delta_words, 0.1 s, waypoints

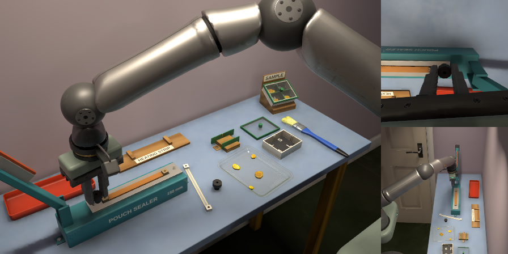R -187 571 556, -5 100 4, -75 -1 -66, 22. Camera 685, 1 58 81, 100 -1 0

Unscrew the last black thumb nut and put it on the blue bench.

R right 19 down 7 near 26 tipaway 1 cw 33 tipright 1 close 11
